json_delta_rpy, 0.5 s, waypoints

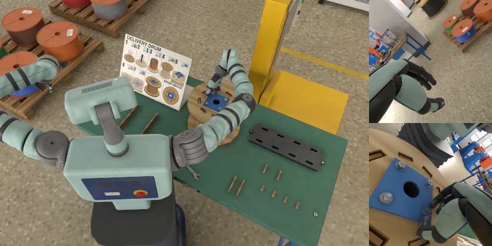R 470 -362 196, 1 1 -100, -57 82 0, 11, tips 15 22 91, 14 56 92, 5 36 62. L 398 376 348, 0 0 -100, -41 -91 0, 27, tips 13 -20 104, 18 -59 105, 3 -59 105. Base. Camera -466 -208 1289, 57 -1 -82, -3 -100 -1

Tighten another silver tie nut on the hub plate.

{"right": {"position": {"x": -2.0, "y": 0.8, "z": 0.7}, "rotation": {"roll": -0.8, "pitch": 0.7, "yaw": 63.4}, "thumb": {"thumb_x": 0.1, "thumb_y": 0.1, "thumb_z": 0.0}, "index": {"index_x": -0.1, "index_y": -0.1, "index_z": -0.1}, "middle": {"middle_x": 0.0, "middle_y": 0.2, "middle_z": -0.5}}, "left": {"position": {"x": 0.0, "y": 0.5, "z": -0.2}, "rotation": {"roll": -0.1, "pitch": 0.0, "yaw": 0.0}, "thumb": {"thumb_x": 0.1, "thumb_y": 0.1, "thumb_z": 0.0}, "middle": {"middle_x": 0.0, "middle_y": 0.5, "middle_z": -0.1}}}
